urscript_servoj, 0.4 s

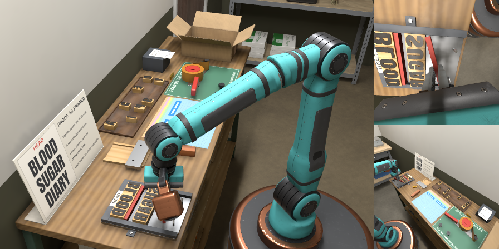R joints -19 -2 113 0 69 -65, 586 175 58, -1 0 -100, -99 11 0, 9. Camera 662 1046 942, -13 -81 -57, -99 14 2
servoj([-0.3231, -0.0355, 1.9691, -0.0028, 1.2113, -1.1338])
rq_move(234)

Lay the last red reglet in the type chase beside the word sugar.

servoj([-0.3216, -0.0254, 2.0034, -0.0029, 1.1590, -1.1175])
rq_move(255)
